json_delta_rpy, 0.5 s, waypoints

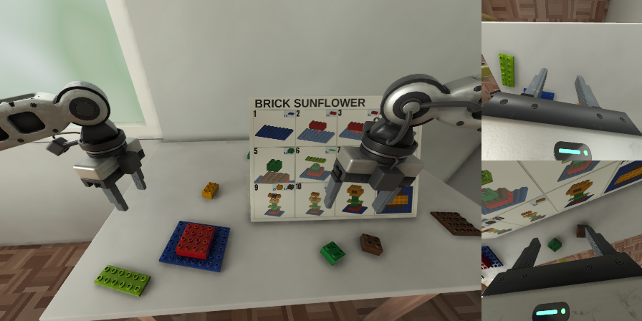R 397 -195 835, 0 1 -100, 1 -100 -1, 88. L 382 292 819, 1 0 -100, 100 -5 1, 55. Base. Camera 128 10 1110, 82 9 -57, 11 -99 0

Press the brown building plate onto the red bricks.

{"right": {"position": {"x": 32.9, "y": -190.1, "z": 0.4}, "rotation": {"roll": -0.2, "pitch": 0.1, "yaw": 2.5}}, "left": {"position": {"x": 0.1, "y": 0.0, "z": 0.0}}, "base": {"forward": 0.1, "left": -0.1, "turn_left": 0.0}}
